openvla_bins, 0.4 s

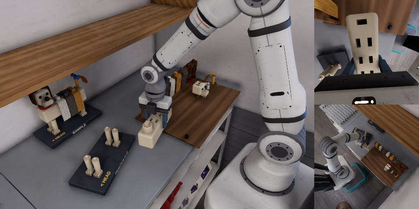R -3 70 864, 3 80 60, 92 21 -32, 58. Base. Camera 699, -2 -80 -60

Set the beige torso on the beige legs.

66 145 85 127 120 122 106 128 128 128
